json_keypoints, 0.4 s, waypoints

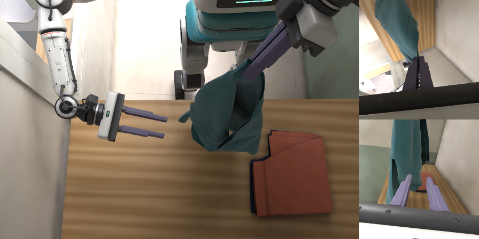R 466 -278 321, 22 95 -21, 97 -23 0, 37. L 442 -90 640, 27 -46 -85, 93 -8 35, 3. Base. Camera 673 -240 1193, -25 2 -97, 6 100 0
{"right": {"points": [439.4, -392.6, 345.7, 438.7, -271.8, 321.1, 493.7, -284.7, 320.8]}, "left": {"points": [409.0, -35.1, 741.6, 452.6, -91.2, 644.2, 430.9, -89.2, 636.2]}, "base": [0.0, 0.0, 0.000]}

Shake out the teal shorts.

{"right": {"points": [439.4, -392.6, 345.9, 438.6, -271.8, 321.3, 493.7, -284.7, 321.0]}, "left": {"points": [412.6, -29.0, 732.5, 461.3, -83.6, 636.7, 440.1, -92.5, 633.8]}}
